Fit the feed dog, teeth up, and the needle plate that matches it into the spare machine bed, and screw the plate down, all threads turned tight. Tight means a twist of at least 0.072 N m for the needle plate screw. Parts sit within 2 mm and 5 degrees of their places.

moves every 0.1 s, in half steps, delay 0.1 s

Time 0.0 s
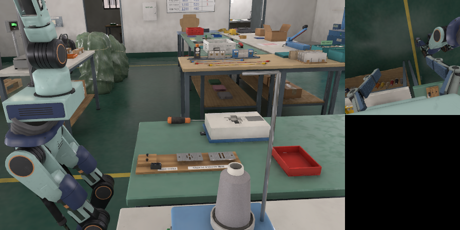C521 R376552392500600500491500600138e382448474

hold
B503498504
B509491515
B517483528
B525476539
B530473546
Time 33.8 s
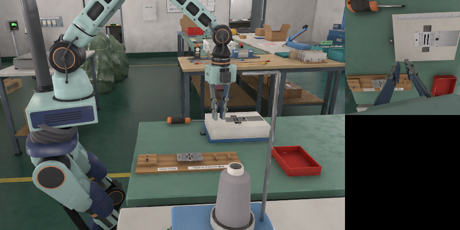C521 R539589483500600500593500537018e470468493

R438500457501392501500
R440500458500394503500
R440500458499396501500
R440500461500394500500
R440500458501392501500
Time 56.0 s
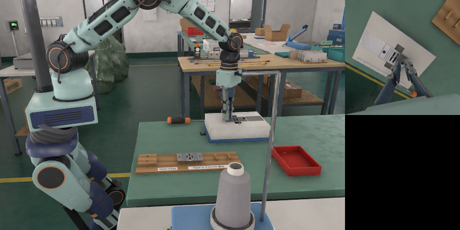C521 R553597502501600500447501415015e481484471

R500502500501388501500
R500500500501404501500
R500500500500440500500
R500500500
hold
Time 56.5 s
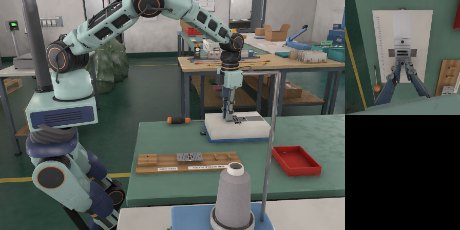C521 R553597502500600501533501406015e482489464

R501500501500500500500
hold
R500500500
hold
hold
R500500500500500500485
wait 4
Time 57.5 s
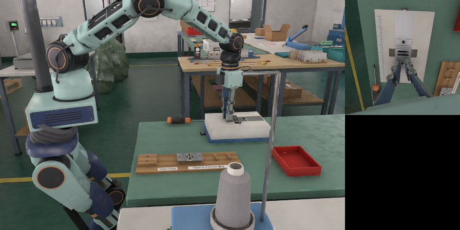C521 R553597502500600500535500406015e482489464

hold
hold
hold
R500500500500522500500
R500502500500562500500
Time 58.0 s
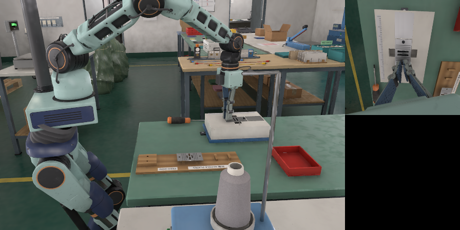C521 R553597502500600500533500405007e482488465

R500502500500594500500
R500502500500610500500
R500502500499618501500
R500502500499620501500
R500502500499616501500
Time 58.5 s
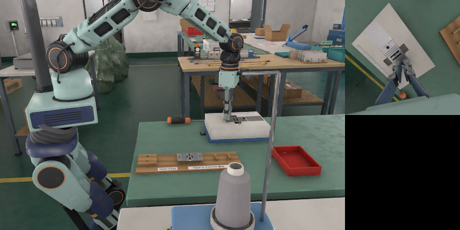C521 R553597502500600501443500418007e482484473

R500502500500616500500
R500502500497618500500
R500502500497618500500e498490533
R500502500499618501500
R500502500500620500500
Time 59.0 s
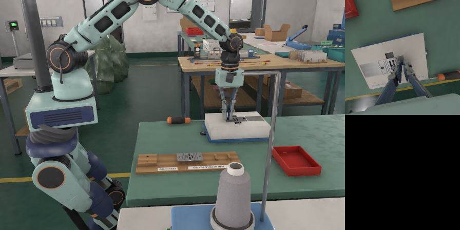C521 R553597502500600500401500513007e481480482

R500502500500618500500
R500502500500616500500
R500502500500616500500
R500502500499616501500
R500502500499618501500
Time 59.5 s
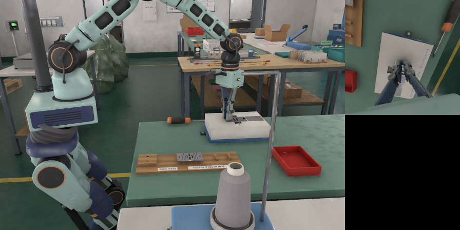C521 R553597502500600500457500590007e480479489

R500502500499618501500
R499502501499618499500
R499502501499618499500
R500502500499618501500
R500502500499616501500
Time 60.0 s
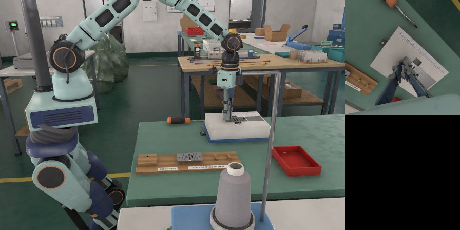C521 R553597502500600500570500571007e479479501

R500502500500618500500
R497502500499618499500
R499502501499620501500
R500502500499616501500
R500502500500616500500
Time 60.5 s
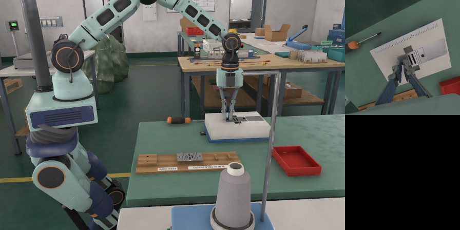C521 R553597502500600500598500480007e478481509

R499502499500618500500
R499502501499616501500
R499502501499608501500
R500502500499578501500
R500500500499538501500
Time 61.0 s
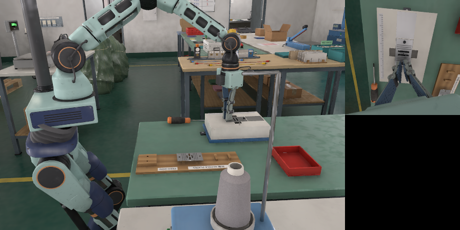C521 R553597502500600501523501403008e478485519

R500500500500510500510
R499500499500500500507
hold
R500500500
R500500500500478500500
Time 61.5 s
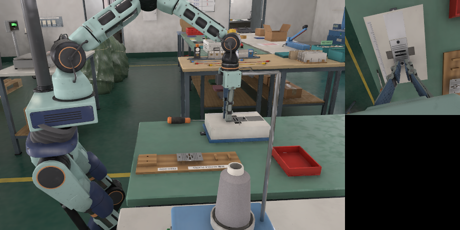C521 R553597502500600500514500401015e478485519

R500498500500438500500
R501496499500408500500
R501496501501394499500
R500500500501388499500
R499500499500384500500
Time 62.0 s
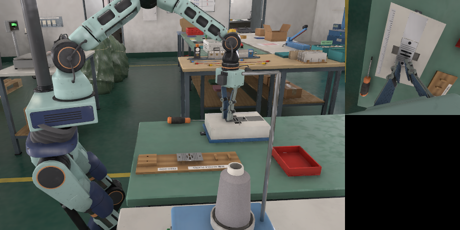C521 R553596502500600500575500434015e478482513

R500500500500384500500
R501500501500384500500
R500500500500388500500
R500500500500386500500
R500500500501386501500
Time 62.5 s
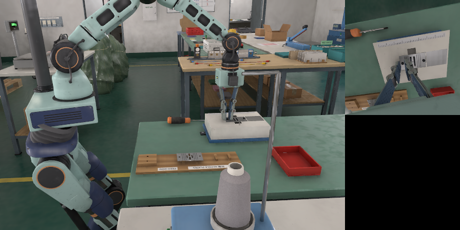C521 R553597502500600500597500526015e478480506

R500500500501386501500
R500500500500388500500
R499500501500388500500
R500500500501384501500
R501500499501384501500
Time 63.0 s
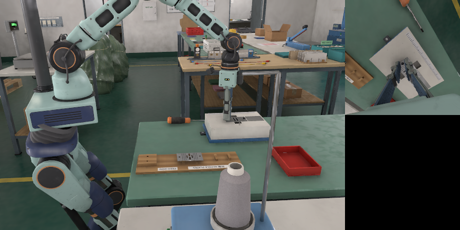C521 R553597503500600499513501599015e479479495

R500500500500384500500e503502458
R499500501500386500500
R500500500500386500500
R501502499501384501500
R500502500501384501500
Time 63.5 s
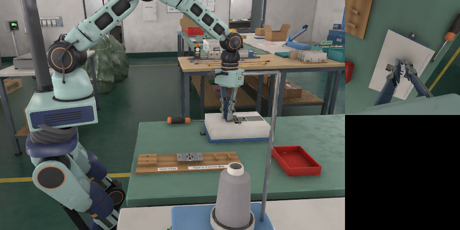C521 R553597502500600499425501566015e480479486

R500500500501386499500
R499500501501386499500
R500500500500384500500
R501500499500386500500
R500500500500386500500
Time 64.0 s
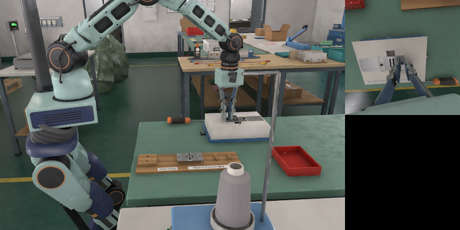C521 R553597502500600500411500455015e481482475

R500502500500384500500
R500502500500382500500
R500502500500390500500
R500500500500396500500
R500502500500422500500
